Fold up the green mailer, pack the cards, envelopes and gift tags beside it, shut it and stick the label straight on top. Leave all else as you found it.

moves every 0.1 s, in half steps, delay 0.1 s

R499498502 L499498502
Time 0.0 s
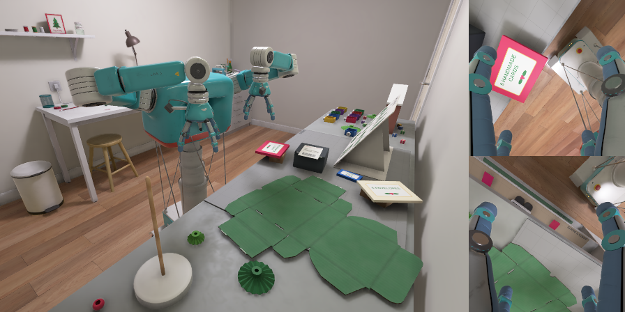C525 R472568416499600500571501571126t500427623i572500623m500572623r428500623e401525407 L523561479500600500429500430126t500573623i573500623m500427623r427500623e561519539

R499490502e504506498 L499492502
R499476502e505510496 L499476502e499492497
R497460501e508504496 L496458502e498482496
R496448502e509496497 L496448502e497472498
R499448502e510488500 L499448502e497466501
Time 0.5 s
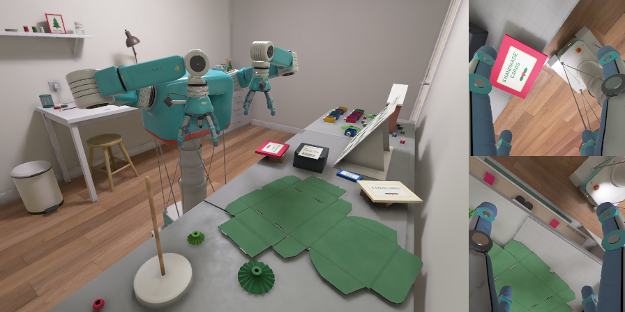C525 R471560416499600500571500571126t500427623i572500623m500572623r428500623e402525406 L523553479500600500429500430126t500573623i573500623m500427623r427500623e560515538

R499456502e510486500 L499456502e497468501
R499462502e507486500 L499462502e498470499
R499466502e507486500 L499466502e498472499
R500476500e507496500 L500476500e500480500
Re506508499 Le501496498
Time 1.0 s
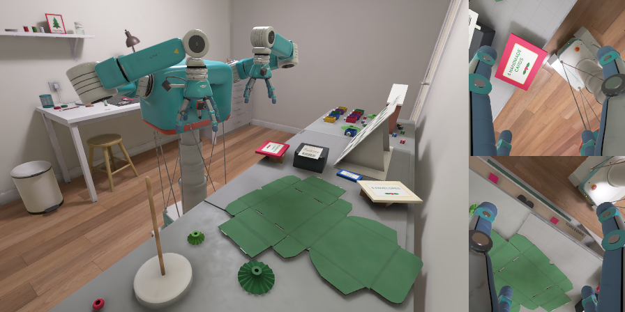C525 R472551416499600500571501570126t500427623i572500623m500572623r428500623e405522406 L523544479500600500429500430126t500573623i573500623m500427623r427500623e560507538

hold
R499498502
hold
hold
E507497
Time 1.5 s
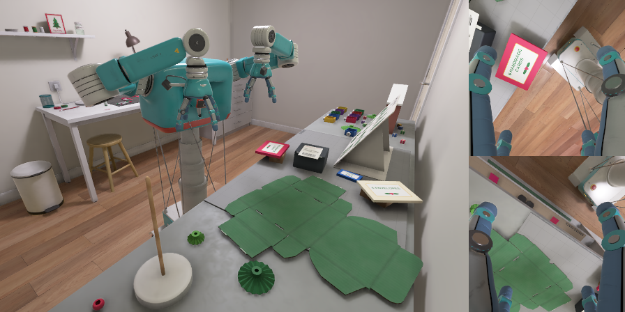C525 R472551416499600500571501571126t500427623i572500623m500572623r428500623e405523406 L523544479499600500429500430126t500573623i573500623m500427623r427500623e560507538

E528489
E554479
E571472
E566474
hold
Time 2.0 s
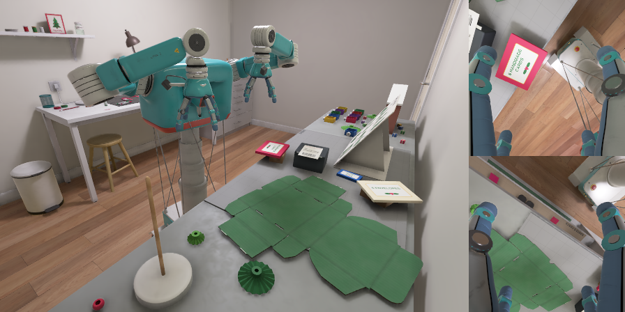C525 R472551416499600500571501571126t500427623i572500623m500572623r428500623e405523406 L523544479499600500429500430126t500573623i573500623m500427623r427500623e560507538

hold
hold
hold
hold
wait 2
R504502509t500506500i494500500m500494500r506500500 L515508514t500494500i494500500m500506500r506500500e512496519
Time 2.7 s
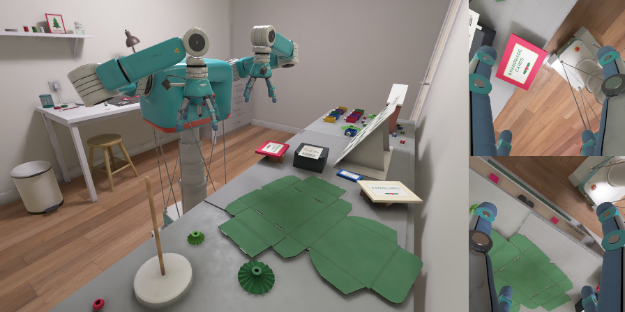C525 R472551416499600500571501570126t500427623i572500623m500572623r428500623e405523406 L523544479500600500429500430126t500573623i573500623m500427623r427500623e560507538

R510508517t500512500i488500500m500488500r512500500e508494501 L535518524t500488500i488500500m500512500r512500500e522494536
R516512525e510486503 L554526535t500488500i488500500m500512500r512500500e532502553
R518514531t500510499i490500499m500490499r510500499e512480503 L564532542t500490500i489500500m500511500r511500500
R520514533t500506500i490500500m500490500r510500500e515482504 L568536544t500494500i489500500m500511500r511500500
R520514530t500506500i489500500m500489500r511500500e518484504 L569536546t500495500i489500500m500511500r511500500
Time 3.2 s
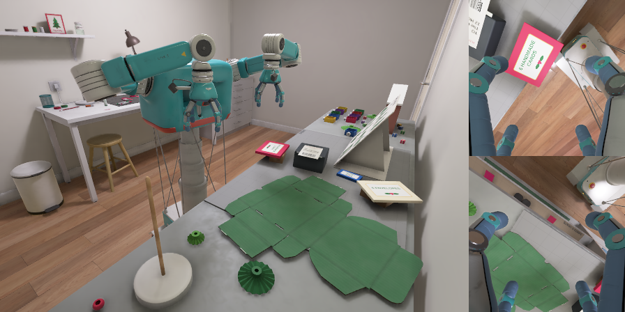C525 R476555422499600500571501571102t500442623i557500623m500557623r443500623e408520407 L537552487499600500429500430102t500558624i557500624m500443624r443500624e568509552

R516514525t500505500i488500500m500488500r512500500e515486504 L568536544t500495500i489500500m500511500r511500500
R513510520t500506500i489500500m500489500r511500500e512488503 L567534543t500494500i489500500m500511500r511500500
R507502512t500507500i489500500m500489500r511500500e506498501 L558528537t500493500i489500500m500511500r511500500
Rt500508500i488500500m500488500r512500500e503500500 L543520531t500492500i488500500m500512500r512500500
Rt500508500i488500500m500488500r512500500 L522510516t500491500i488500500m500512500r512500500
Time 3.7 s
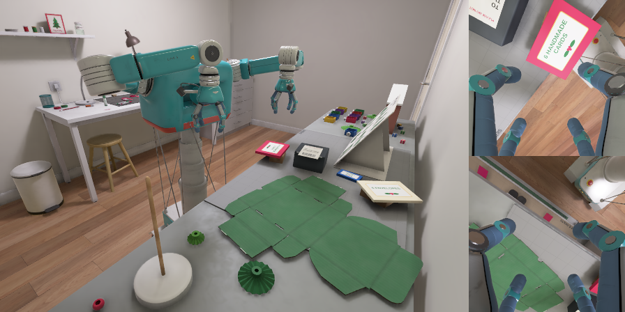C525 R479558426499600500571501571077t500451623i542500623m500542623r458500623e411518408 L553561497499600500429500430077t500549624i541500624m500459624r459500624e574515566

Rt500508500i488500500m500488500r512500500 Lt500491500i488500500m500512500r512500500
Rt500510500i495500500m500495500r505500500 Lt500491500i494500500m500506500r506500500
R498498501t500512500i494500500m500494500r506500500 Lt500488500i494500500m500506500r506500500
Rt500512500 Lt500488500
Rt500504499i492500498m500492498r508500498 Lt500491497i485500495m500515495r515500495
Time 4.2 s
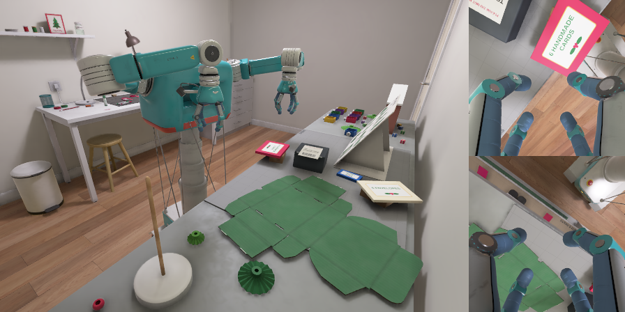C525 R479558426499600500571501571051t500466623i530500623m500530623r470500623e411517408 L554561498499600500429500430050t500533624i530500624m500470624r470500624e574515567

R497496502t500513495i477500491m500477491r523500491 L498494501t500497500i498500500m500502500r502500500
Rt500504499i495500499m500495499r505500499 Lt500498500i501500500m500499500r499500500
Rt500512497i487500495m500487495r513500495 L497494502
R498496501t500497502i512500504m500512504r488500504
Rt500497502
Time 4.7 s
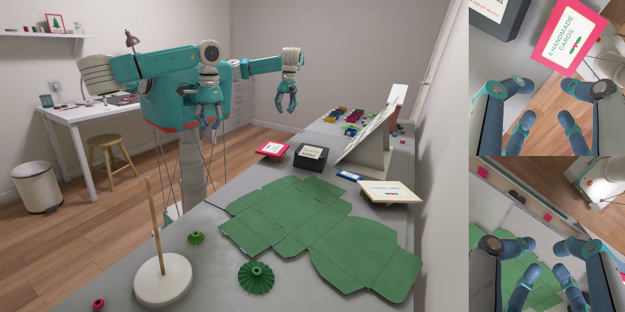C525 R479557426499600500571501571026t500477621i517500619m500517619r483500619e411517408 L554561498499600500429500430043t500529623i528500623m500472623r472500623e574515567

hold
hold
R503500500499500498500
R510504500498500494500
R519508498496498491500
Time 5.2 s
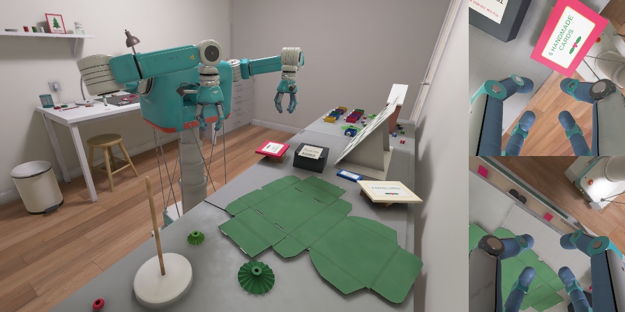C525 R480558426501600499571500571043t500472623i528500623m500528623r472500623e411518408 L554561498499600500429500430043t500528623i528500623m500472623r472500623e574515567

R528512497495498486500
R536516495492498483500e504508499
R544518495492496479500e508502501
R552518496489492476500e507508500
R559518496488490471500e510514500
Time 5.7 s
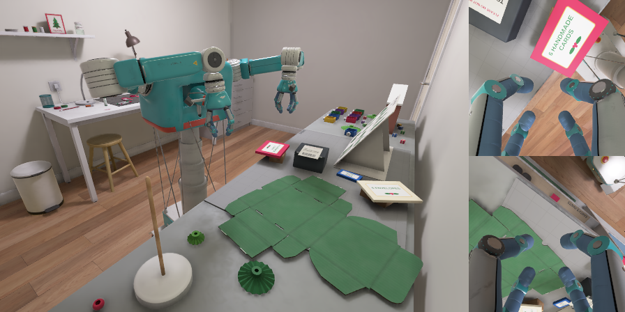C525 R491563425518598493567493574043t500472623i528500623m500528623r472500623e413520408 L554561498499600500429500430043t500528623i528500623m500472623r472500623e574514567

R565518497488488467500e510516500
R569518499485486464500e510514500
R574512505484482462500e511516502 Le500500500
R574510512483476460500e514518502
R576506521481470457500e514520502
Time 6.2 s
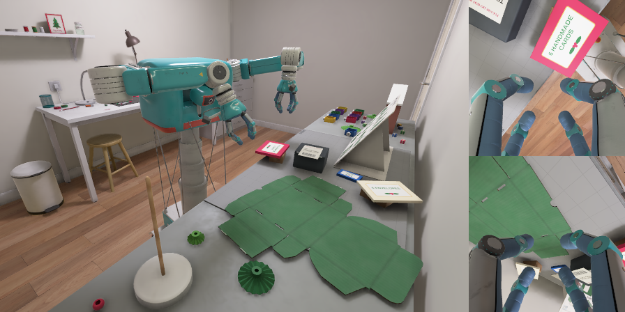C525 R511568425550585486551484585043t500472623i528500623m500528623r472500623e416524408 L554560498500600500429500430043t500528623i528500623m500472623r472500623e574515567

R574502532481466454500e514526502
R569496543483462453500e511526502
R566486548481458452500e508524501
R556474545480456450500e507528502
R547464533477458450500e497532500
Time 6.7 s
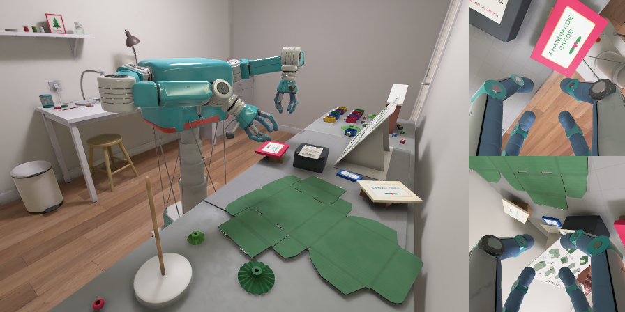C525 R531565436584554499510487599043t500472623i528500623m500528623r471500623e419530408 L554561498499600500429500430043t500528623i528500623m500472623r472500623e574515567

R538450511475460446500e489532498
R526444491471464444500e480534497
R510438480467466445500
R496442491465464449500 L498498501
R486442518465458454500
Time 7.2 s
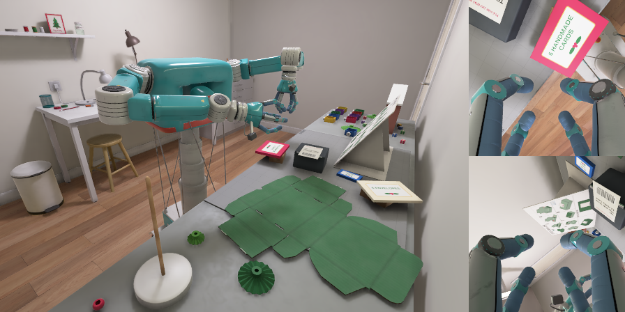C525 R537550435597512523475519595043t500472623i528500623m500528623r471500623e415538408 L554561498499600500429500430043t500528623i528500623m500472623r472500623e574515567

R474448559466448461500e496510501
R462460596467438472500e506500501
R450478617466432485500e517494502
R441498619465432496500e520486503
R435520603459436505500e520482503
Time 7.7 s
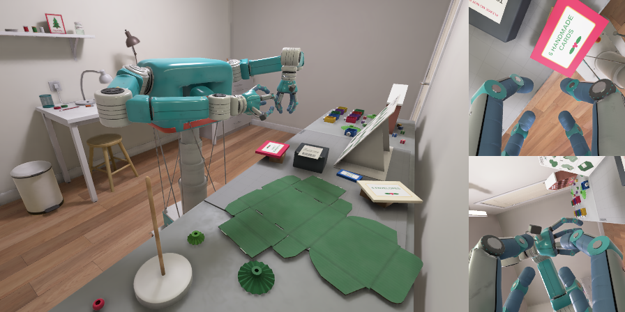C525 R526543460571506570438552559043t500472623i528500623m500529623r471500623e417537408 L554561498499600500429500430043t500528623i528500623m500472623r472500623e574515567

R430540580452440513500e520480503
R429554555450448520500e524482505
R434560532446456525500e518482504
R439562508444464525500e518480504
R448562487442474526500e515482504
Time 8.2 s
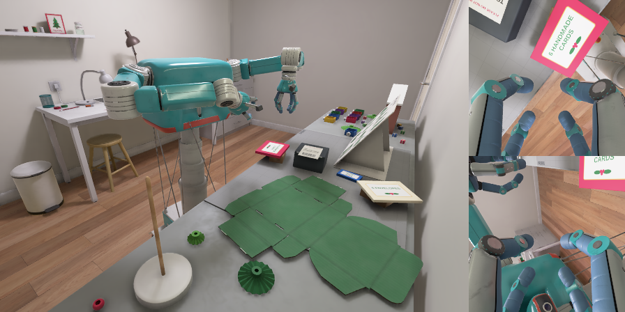C525 R507559473530552580414551499043t500472623i528500623m500529623r471500623e422532409 L554561498499600500429500430043t500528623i528500623m500472623r472500623e574515567

R454556469442482526500e519482506
R463546457442488523500e516482505
R470536450444494522500e516486505
R475526446447498519500e514486505
R480516443450502517500e514486505
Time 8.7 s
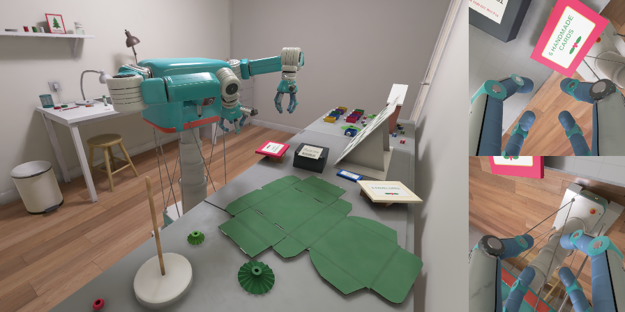C525 R497572460508589544407522471043t500472623i528500623m500529623r471500623e425528410 L554561498499600500429500430043t500528623i528500623m500472623r472500623e574515567

R485508444454506512500e511486504
R489504448460506510500e511490504
R492496456465506506500e508490504
R492496463469508506500e507496502
R494492469475508504500e507496502
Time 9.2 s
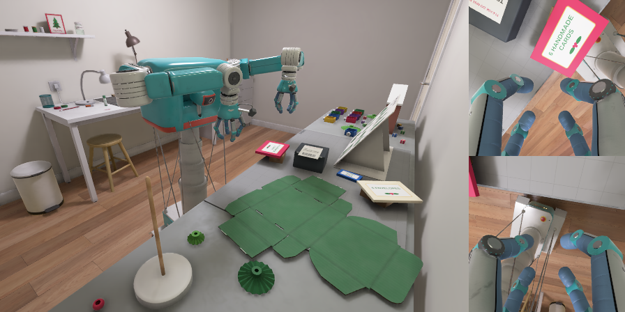C525 R494573446501600509404504472043t500472623i528500623m500529623r471500623e428525411 L554561498500600500429500430043t500528623i528500623m500472623r472500623e574515567

R496492478482506503500
R498492487488502501500
R496496495
hold
hold
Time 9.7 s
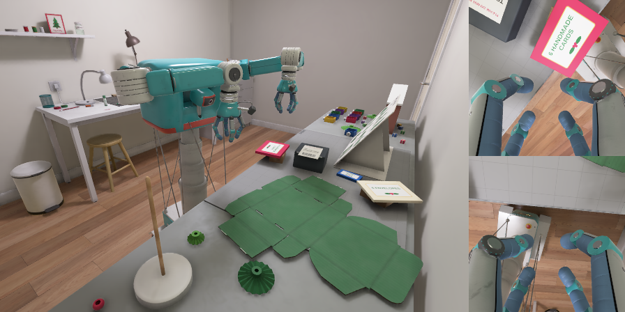C525 R494572442500600500403500475043t500472623i528500623m500529623r471500623e428524411 L554561498499600500429500430043t500528623i528500623m500472623r472500623e574515567

hold
hold
B500500494
B499500482
R497498500500502500500 B499500466
R496496501 L496496501 B499499452
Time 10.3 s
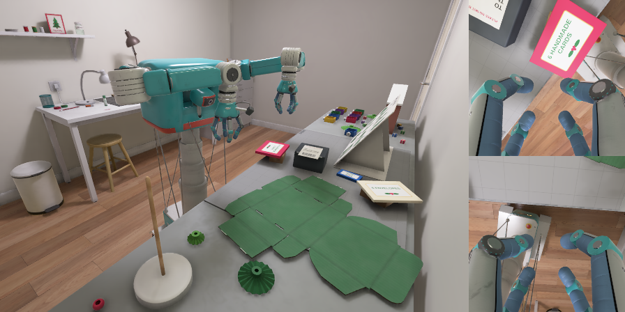C525 R489572440500600500402500480043t500472623i528500623m500529623r471500623e422524413 L552561493499600500426500433043t500528623i528500623m500472623r472500623e575515561

R497498500 B498497442
L500500497 B498496434
L499498499 B498494428
R499496499 B498491427
B498489428
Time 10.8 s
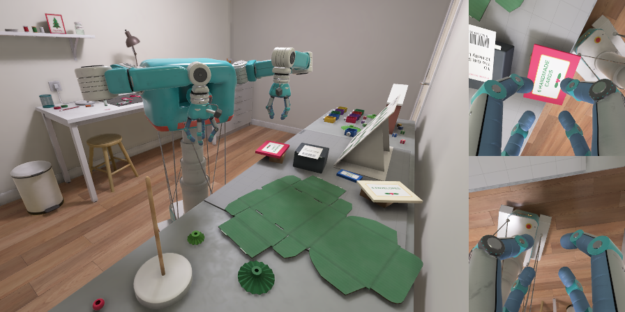C525 R465572434500600500400500504043t500472623i528500623m500529623r471500623e394524423 L539561470500600500412500453043t500528623i528500623m500472623r472500623e577515531

R499498502 B499486431
B500484436
B501481445
B501479459
B502477476
